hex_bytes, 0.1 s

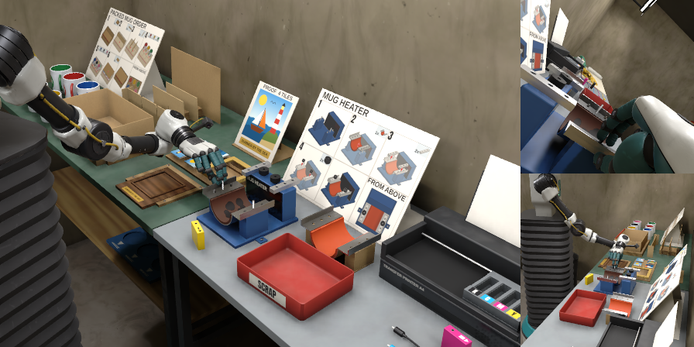R -114 857 1533, 36 81 -47, 50 -59 -63, 14, tips 15 32 125, 23 61 125, 6 61 125, -9 40 66, -22 39 60. Base. Camera 952, 0 48 88, 100 0 0

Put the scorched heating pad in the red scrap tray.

800800800800800800DAB800800800800800800800800800800800800800800800800800800
